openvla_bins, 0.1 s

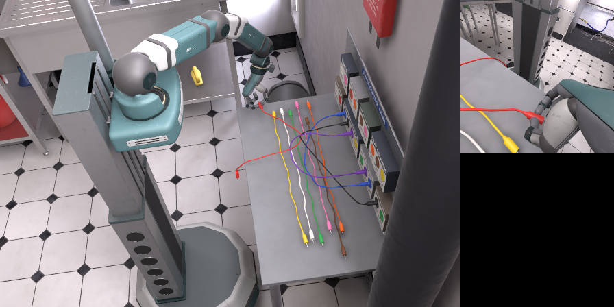R 119 -185 1845, 46 77 44, -88 44 15, 1, tips 19 34 107, 18 56 108, 7 45 63. Camera 1359, -13 -63 -76

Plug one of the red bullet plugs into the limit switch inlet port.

120 125 135 125 120 123 1 128 128 128 128 128 128 128 128 128
